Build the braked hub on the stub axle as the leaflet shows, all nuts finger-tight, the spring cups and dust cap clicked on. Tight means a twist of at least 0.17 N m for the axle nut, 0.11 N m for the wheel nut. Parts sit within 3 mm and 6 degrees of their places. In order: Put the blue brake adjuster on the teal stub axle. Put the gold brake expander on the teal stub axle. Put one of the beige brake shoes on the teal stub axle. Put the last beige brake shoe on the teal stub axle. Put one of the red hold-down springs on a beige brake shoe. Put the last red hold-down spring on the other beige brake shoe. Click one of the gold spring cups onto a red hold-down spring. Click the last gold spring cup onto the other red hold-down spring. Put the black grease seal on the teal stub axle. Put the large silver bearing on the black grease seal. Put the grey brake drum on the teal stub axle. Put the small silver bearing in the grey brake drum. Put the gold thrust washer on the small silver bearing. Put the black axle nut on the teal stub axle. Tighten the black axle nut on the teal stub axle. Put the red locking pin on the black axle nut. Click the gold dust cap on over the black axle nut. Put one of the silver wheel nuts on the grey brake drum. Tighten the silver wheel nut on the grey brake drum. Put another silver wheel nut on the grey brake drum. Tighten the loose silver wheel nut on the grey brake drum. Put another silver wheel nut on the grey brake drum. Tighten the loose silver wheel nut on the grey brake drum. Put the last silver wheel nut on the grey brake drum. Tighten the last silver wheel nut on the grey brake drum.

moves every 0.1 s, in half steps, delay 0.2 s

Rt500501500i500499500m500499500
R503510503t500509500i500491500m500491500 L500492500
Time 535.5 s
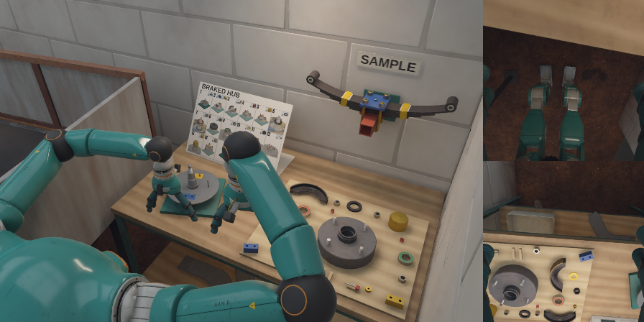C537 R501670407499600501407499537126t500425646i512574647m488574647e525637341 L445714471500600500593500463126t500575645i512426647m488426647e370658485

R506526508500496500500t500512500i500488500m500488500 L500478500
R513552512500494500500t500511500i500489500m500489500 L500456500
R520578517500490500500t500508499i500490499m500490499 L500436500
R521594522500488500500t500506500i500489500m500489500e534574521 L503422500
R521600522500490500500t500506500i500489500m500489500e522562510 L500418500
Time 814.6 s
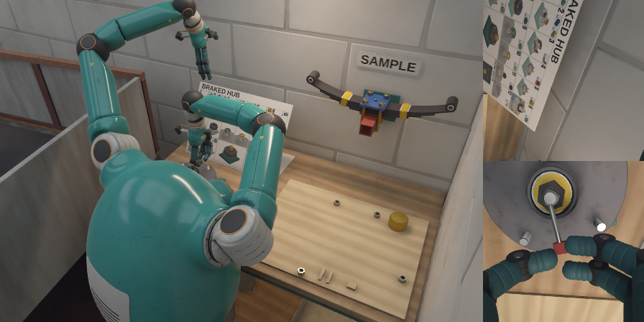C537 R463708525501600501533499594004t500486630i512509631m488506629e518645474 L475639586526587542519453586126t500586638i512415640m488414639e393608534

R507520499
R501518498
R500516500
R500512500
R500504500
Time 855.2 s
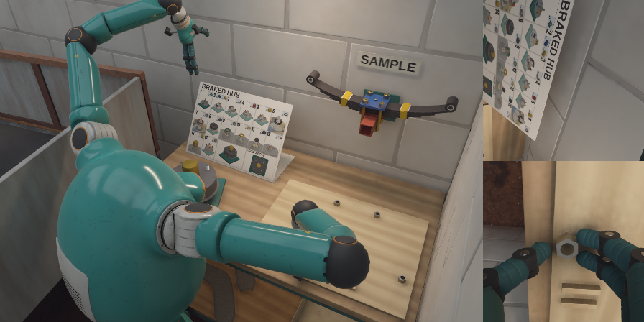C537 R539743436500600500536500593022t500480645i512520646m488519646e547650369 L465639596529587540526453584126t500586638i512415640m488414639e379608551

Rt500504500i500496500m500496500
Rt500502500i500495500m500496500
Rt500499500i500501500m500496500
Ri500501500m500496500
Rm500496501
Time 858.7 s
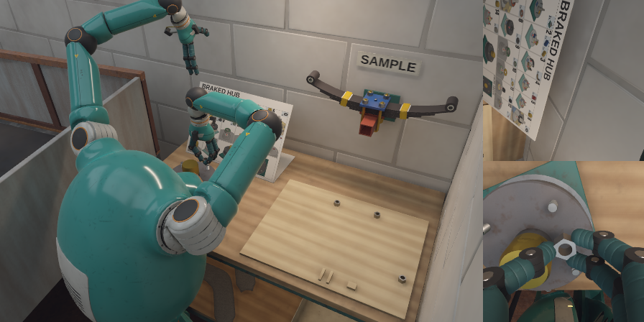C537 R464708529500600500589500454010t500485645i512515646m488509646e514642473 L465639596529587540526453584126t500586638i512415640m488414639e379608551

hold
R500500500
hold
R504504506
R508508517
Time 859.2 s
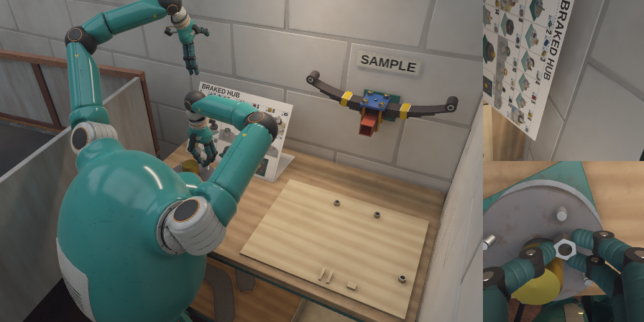C537 R463712531500600500588500452010t500485645i512515646m488509646e513644475 L465639596529587540526453584126t500586638i512415640m488414639e379608551

R510514522
R510516522
R508520517
R503522508
R500524500
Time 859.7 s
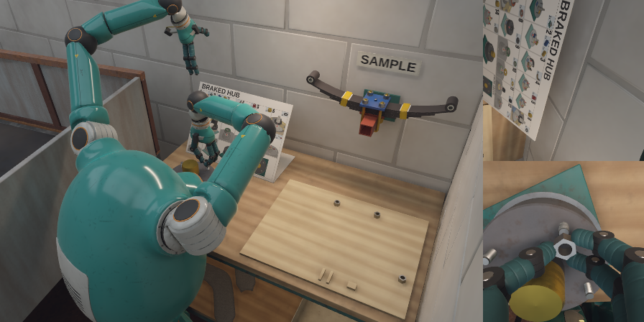C537 R465714535500600500588500452010t500485645i512515646m488509646e511646476 L465639596529587540526453584126t500586638i512415640m488414639e379608551

R500522500
R500516500
hold
R500502500
hold
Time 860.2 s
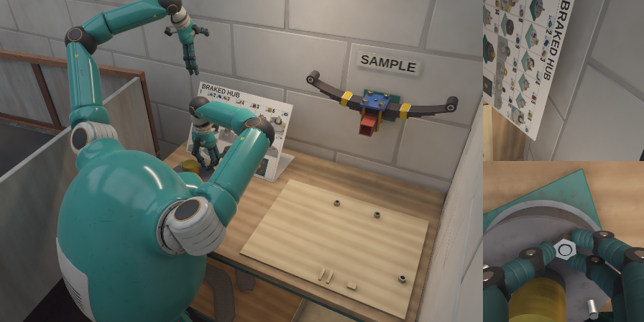C537 R465720536500600500588500452010t500485645i512515646m488509646e511650477 L465639596529587540526453584126t500586638i512415640m488414639e379608551

hold
R500504500t500509496i500491497m500495498
R500506500t500511496i500490497m500494498
Rm500493498
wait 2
Rt500505498i500494498m500497499
Rt500500499i500499500m500500499
Rt500498500i500502500m500502500
Rt500497500i500503500m500503500
Rt500497500i500504500m500504500
Rt500492500i500508500m500512500
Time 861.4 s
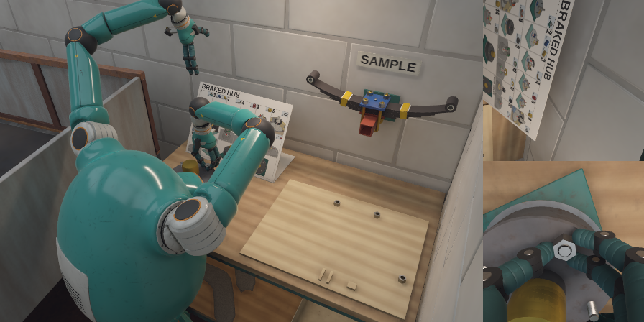C537 R465720535500600500588500452013t500484645i512517646m488510645e511650477 L465639596529587540526453584126t500586638i512415640m488414639e379608551

Rt500484500i500515500m500522500
Rt500478501i500522500m500526501
Rt500474501i500526500m500528501
Rt500473500i500528500m500528500
Rt500475500i500525500m500525500
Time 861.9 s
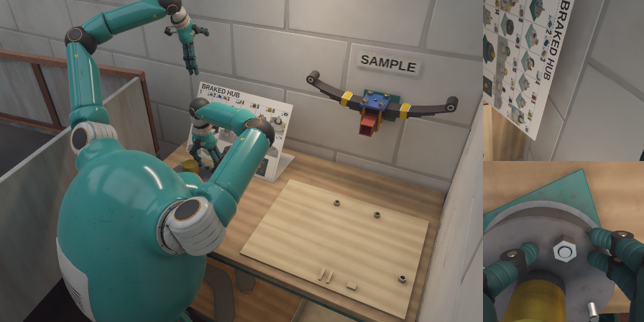C537 R465721535500600500588500452053t500465646i512535647m488534646e511650477 L465639596529587540526453584126t500586638i512415640m488414639e379608551

Ri500515500
hold
hold
hold
hold
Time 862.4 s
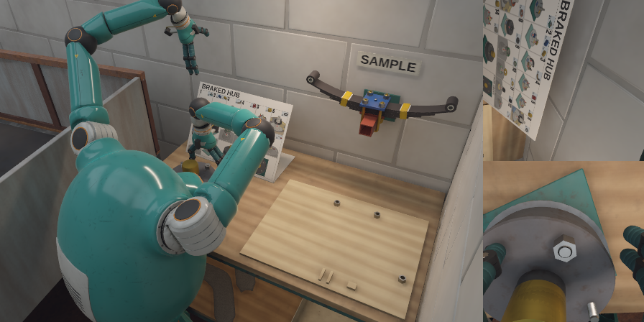C537 R465721535500600500588500452109t500436646i512562647m488562647e511650477 L465639596529587540526453584126t500586638i512415640m488414639e379608551

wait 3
R503500499
R506500496
R510500493
R513500491
R514500489
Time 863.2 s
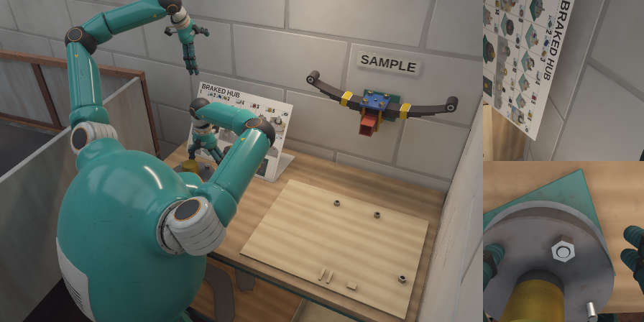C537 R466721535500600500588500452110t500435646i512562647m488563647e511650476 L465639596529587540526453584126t500586638i512415640m488414639e379608551

R516500490
R516500490
R513500491
R513500491
R516500490
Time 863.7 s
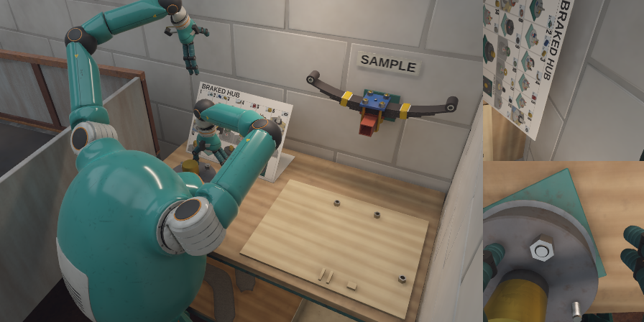C537 R470721532500600500588500452110t500435646i512562647m488563647e516649474 L465639596529587540526453584126t500586638i512415640m488414639e379608551

R516500490
R510500492
R503500497
hold
hold
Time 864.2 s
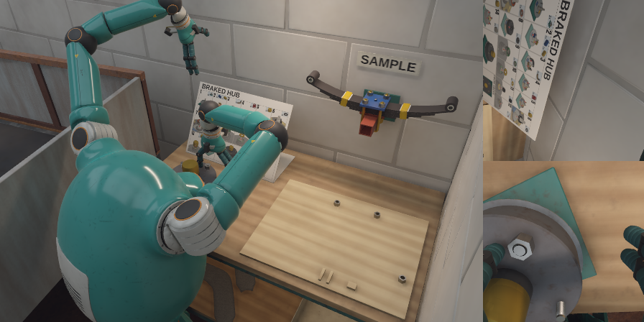C537 R473721530500600500588500452110t500435646i512562647m488563647e519649472 L465639596529587540526453584126t500586638i512415640m488414639e379608551

hold
hold
R499498493
R498498486
R513498477
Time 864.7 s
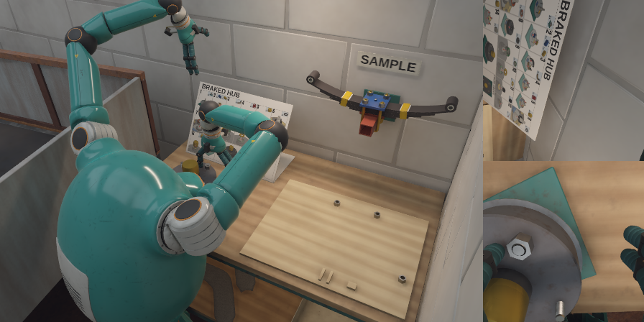C537 R473721530500600500588500452110t500435646i512562647m488563647e519649472 L465639596529587540526453584126t500586638i512415640m488414639e379608551

R527500475
R520500490
R508500512
R505500527t500501500
R512500532
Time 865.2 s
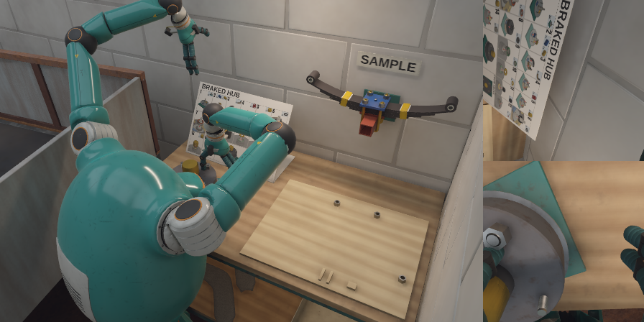C537 R477720526499600500588501452110t500435646i512562647m488563647e524648468 L465639596529587540526453584126t500586638i512415640m488414639e379608551

R521500527t500503500
R522500519
R499500513t500506501
R471500506t500507501
R464500488
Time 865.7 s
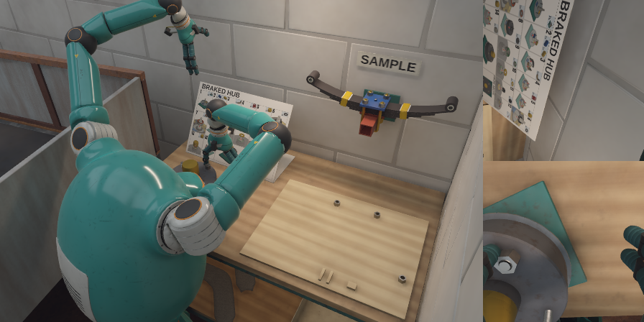C537 R479720532500600500588500452113t500433645i512562647m488563647e521649470 L465639596529587540526453584126t500586638i512415640m488414639e379608551

R475500469t500500501
R504500462t500498500
R526500468
R520500490
R507500514
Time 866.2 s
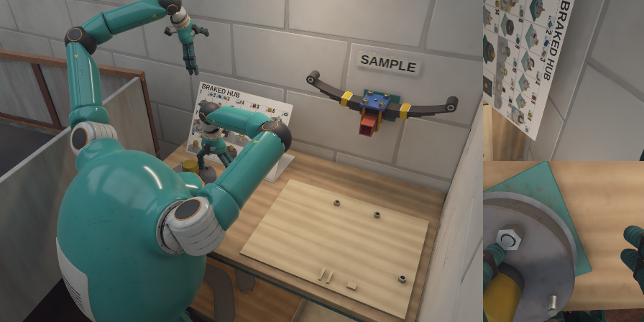C537 R475720526500600500588500452109t500437646i512562647m488563647e522648470 L465639596529587540526453584126t500586638i512415640m488414639e379608551

R505500527
R512500532
R522500528
R522500519t500504501
R499500513t500506502
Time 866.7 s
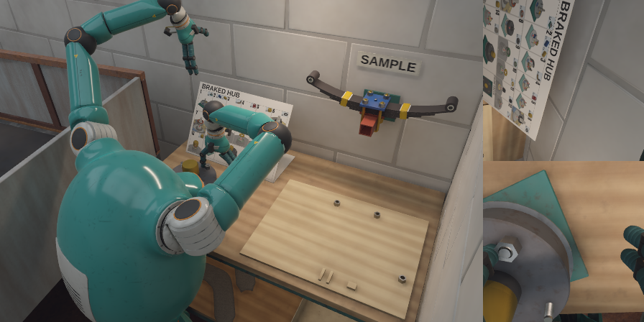C537 R477720530500600500588500453113t500432644i512562647m488563647e522649470 L464639596529587540526453584126t500586638i512415640m488414639e379608551

R471500506t500507502
R464500488t500506502e485488509
R477500469t500501500
R503500464t500498500
R525500470t500498499
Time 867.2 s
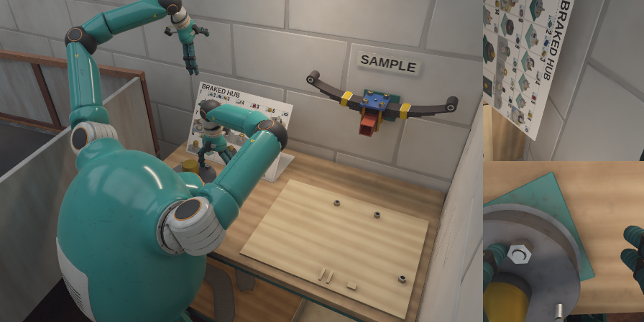C537 R474720530500600500588500452107t500438646i512562647m488563647e519649472 L465639596529587540526453584126t500586638i512415640m488414639e379608551

R520500490t500498499
R508500512
R505500527t500501500
R514500533
R522500528t500503501
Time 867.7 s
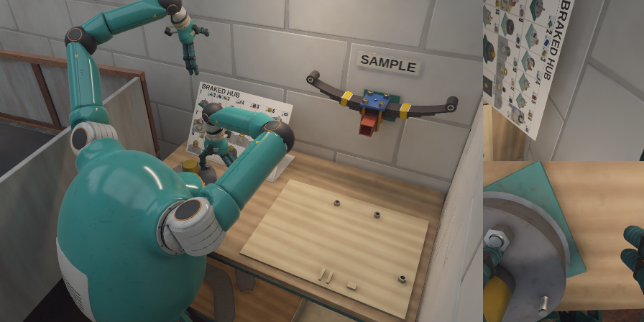C537 R476720527500600500588500453111t500434645i512562647m488563647e523647469 L465639596529587540526452584126t500586638i512415640m488414639e379608551

R522500519t500505501
R496500514t500507502
R471500506t500507502
R464500488t500505501
R477500469t500500499
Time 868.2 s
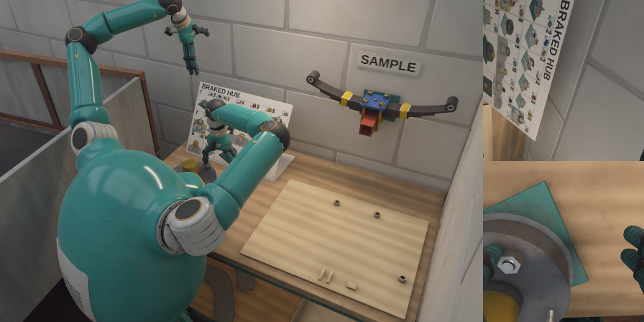C537 R477720532500600500588500452109t500436646i512562647m488563647e521649471 L465639596529587540526453584126t500586638i512415640m488414639e379608551

R503500464t500498500
R525500470t500497500
R520500490
R508500512
R505500527
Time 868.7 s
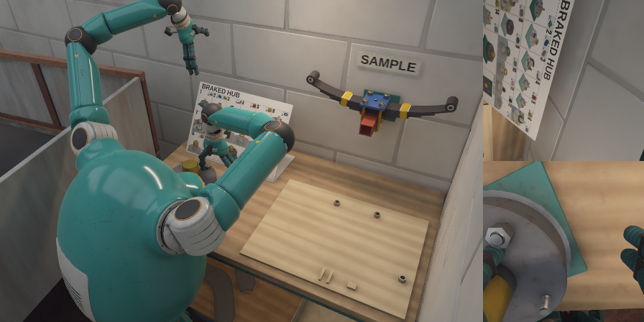C537 R476720525500600500588501452110t500435646i512562647m488563647e523647469 L465639596529587540526453584126t500586638i512415640m488414639e379608551

R514500531t500502500
R521500527
R521500521t500505501
R498500514t500507501
R471500506t500507501
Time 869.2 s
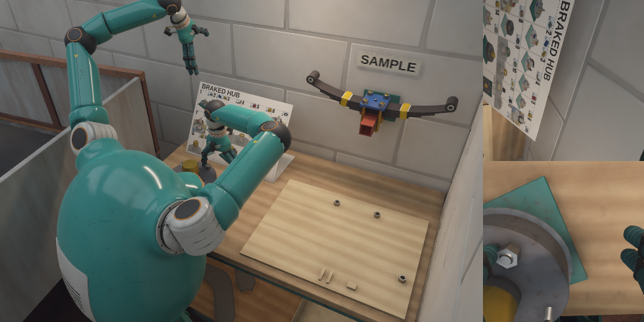C537 R479720531500600500588500452114t500432644i512562647m488563647e521649470 L465639596529587540526453584126t500586638i512415640m488414639e379608551

R464500488t500505501
R475500469t500499500
R504500462
R526500468
R522500490
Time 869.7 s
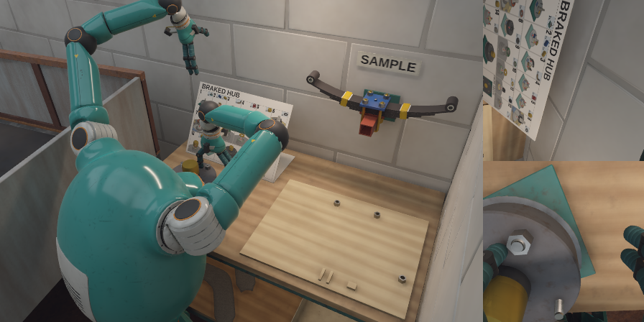C537 R473720528500600500588500452108t500438646i512562647m488563647e520648471 L465639596529587540526453584126t500586638i512415640m488414639e379608551

R507500514
R505500527
R514500533
R521500527
R522500519
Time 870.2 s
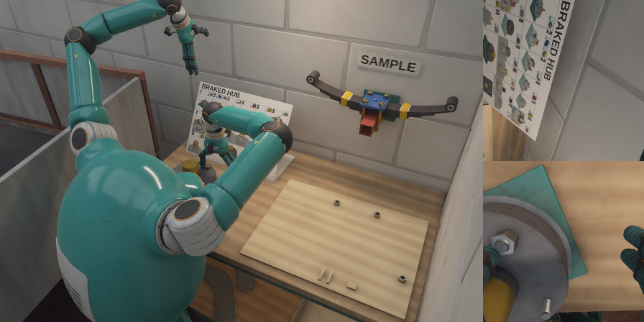C537 R477720528500600500588500453112t500433645i512562647m488563647e522648469 L464639596529587540526453584126t500586638i512415640m488414639e379608551

R498500514t500506502
R472500509t500507502
R472500504
R488500503t500501500
Rt500498500
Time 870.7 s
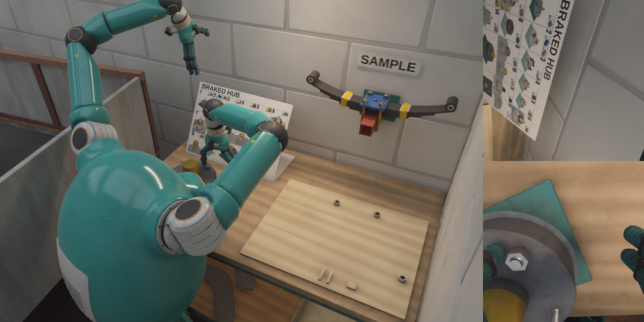C537 R476720532500600500588500452108t500437646i512562647m488563647e519649472 L465639596529587540526453584126t500586638i512415640m488414639e379608551

hold
R499500497
R490500482
R487500466
R506498463
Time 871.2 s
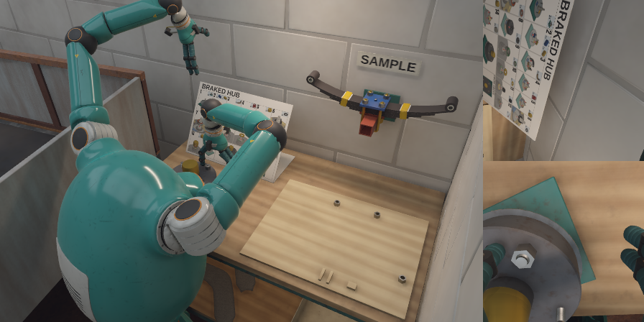C537 R475720532500600500588500452110t500436646i512562647m488563647e518649472 L465639596529587540526453584126t500586638i512415640m488414639e379608551

R525500470
R520502490
R508500512
R505500527t500502500
R514500533
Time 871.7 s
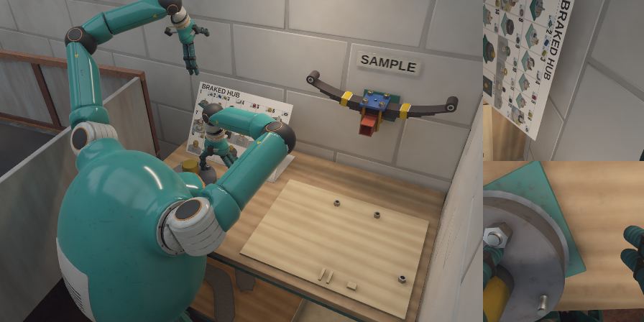C537 R477720525499600500588501452111t500434646i512562647m488563647e524648468 L465639596529587540526453584126t500586638i512415640m488414639e379608551

R521500525
R522498519t500505501
R498500514t500507501
R471500506t500508501
R464500488
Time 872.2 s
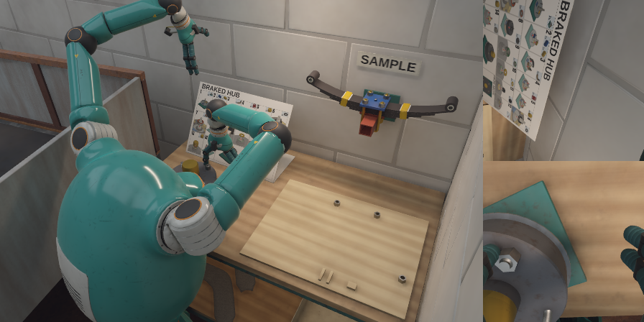C537 R479720532500600500588500452113t500433645i512562647m488563647e522649470 L465639596529587540526453584126t500586638i512415640m488414639e379608551

R475500469t500499500
R503500464
R525500470
R520500490
R508500512
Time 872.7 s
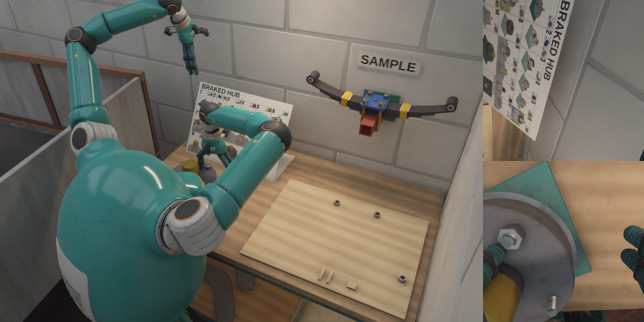C537 R475720526500600500588500452108t500437646i512562647m488563647e522648470 L465639596529587540526453584126t500586638i512415640m488414639e379608551

R505500527
R514500533
R522500528
R522500519t500504501
R496500514t500506502
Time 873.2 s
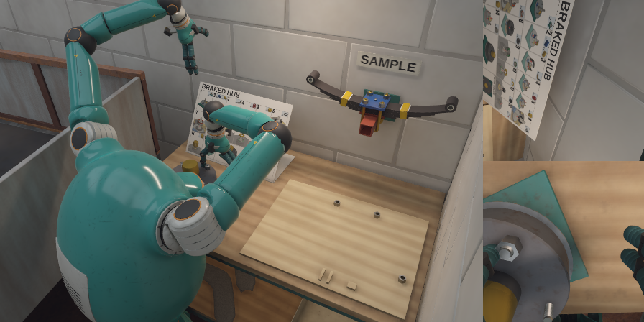C537 R477720530500600500588500453113t500432644i512562647m488563647e522649470 L464639596529587540526453584126t500586638i512415640m488414639e379608551

R471500506t500507502
R464498488
R477500469t500500499
R503500464t500498500
R525500470e528488478
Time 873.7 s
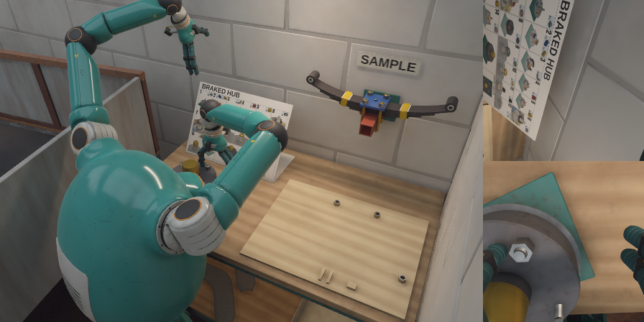C537 R474720530500600500588500452107t500438646i512562647m488563647e519649472 L465639596529587540526453584126t500586638i512415640m488414639e379608551

R520500490t500499500
R508500512
R505500527
R514500531
R521500527
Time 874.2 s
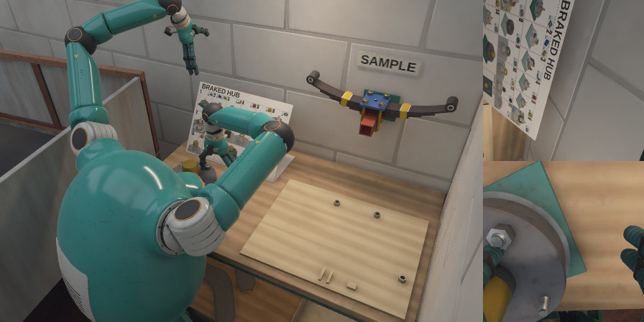C537 R476720527500600500588500453111t500434645i512562647m488563647e523647469 L465639596529587540526452584126t500586638i512415640m488414639e379608551

R522500519t500505501
R498500514t500507501
R471500506
R464500488t500505501
R477500469t500500501
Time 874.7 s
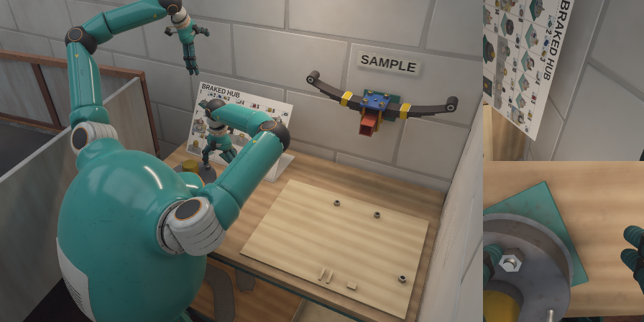C537 R478720532500600500588500452109t500436645i512562647m488563647e521649471 L465639596529587540526453584126t500586638i512415640m488414639e379608551

R503500464t500498500
R525500470
R520500490
R508500512
R505500527
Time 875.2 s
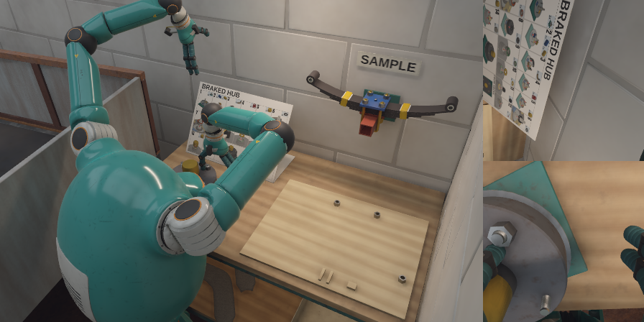C537 R476720525500600500588500452110t500435645i512562647m488563647e523647469 L465639596529587540526453584126t500586638i512415640m488414639e379608551

R514500531
R522500528
R521500521t500504501
R496500514t500506502
R471500506t500507502
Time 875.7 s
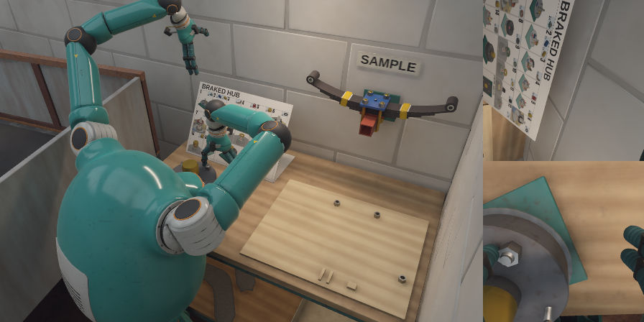C537 R479720531500600500588500452114t500432644i512562647m488563647e521649470 L465639596529587540526453584126t500586638i512415640m488414639e379608551

R464500488
R475500469t500500499
R503500464
R525500470
R522500490t500499500
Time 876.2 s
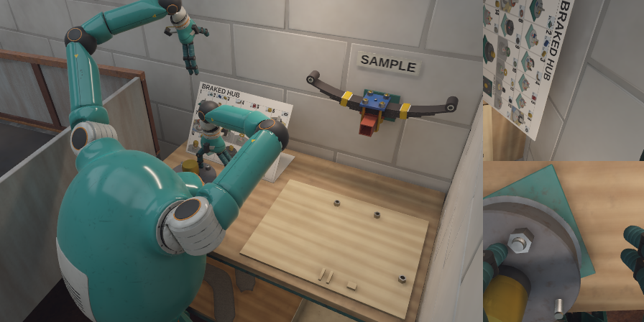C537 R473720528500600500588500452108t500438646i512562647m488563647e520648471 L465639596529587540526453584126t500586638i512415640m488414639e379608551

R508500512
R505500527t500501501
R514500533
R521500525t500503501
R522500519
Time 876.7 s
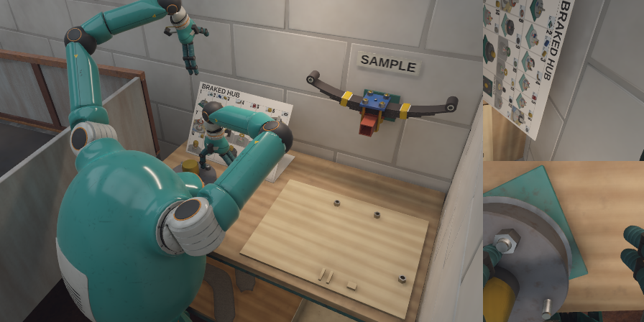C537 R477720528500600500588500453112t500433645i512562647m488563647e522648469 L465639596529587540526452584126t500586638i512415640m488414639e379608551

R496502514t500507502
R471502511t500507502
R472500507
Rt500500499
Rt500498499
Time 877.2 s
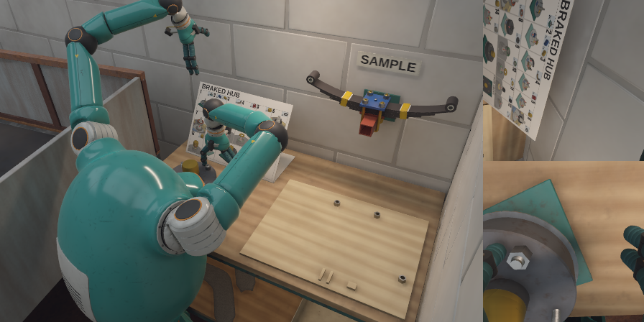C537 R476720533500600500588500452108t500437646i512562647m488563647e519649472 L465639596529587540526453584126t500586638i512415640m488414639e379608551

hold
R498500499500502500500t500503500i500497500m500496500
R488500503500508500500t500512500i500489500m500488500
R479500508500514500500t500512500
R475500511500522500500t500509500i500490500m500488500
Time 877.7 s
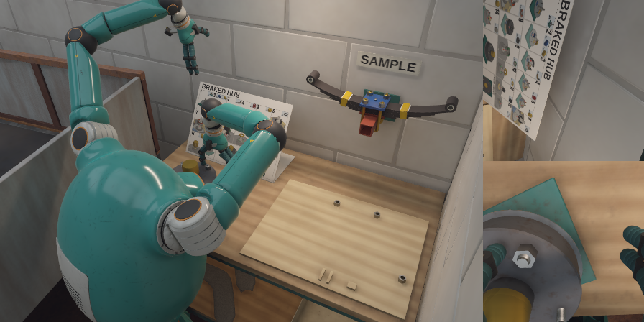C537 R475720533500600500587500451105t500438646i512561647m488561647e518649472 L465639596529587540526453584126t500586638i512415640m488414639e379608551

R473500510500530500500t500505500i500489500m500488500
R473500510500536500500t500504500i500489500m500488500
R474500508500540500500t500505500i500489500m500488500
R482500505500546500500t500507500i500489500m500488500
R489500504500544500500t500508500i500488500m500488500
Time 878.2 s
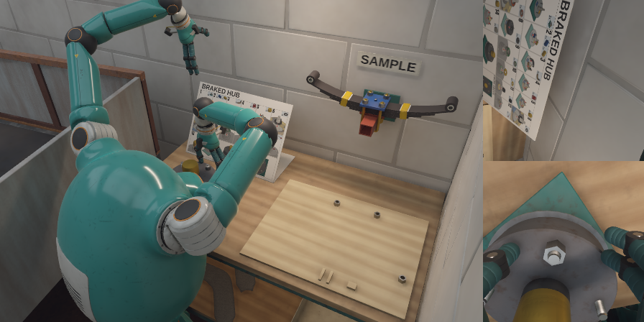C537 R468720535500600500571500430075t500451646i512543647m488542647e513649476 L465639596529587540526453584126t500586638i512415640m488414639e379608551

R495500502500528500500t500509500i500488500m500488500
Rt500511500i500487500m500490500
Rt500512500i500494500m500495500
Rt500512500i500494500m500496500
Rt500502500i500497500m500498500
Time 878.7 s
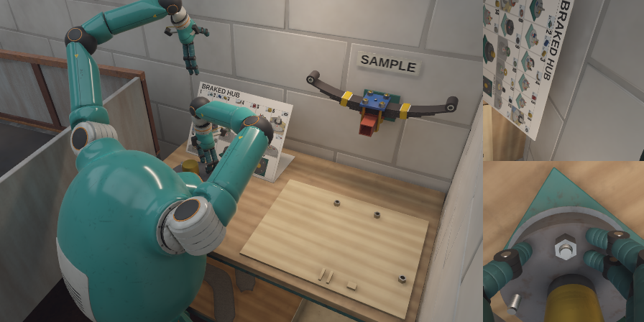C537 R466720536500600500551500414045t500464646i512526647m488525647e510648477 L465639596529587540526453584126t500586638i512415640m488414639e379608551

Rt500508498i500490498m500490498
Rt500506500i500494500m500495500
R500500500500502500500t500505500i500494500m500495500
Rt500504501i500496501m500497501
R500500500500502500500t500505500i500495500m500496500
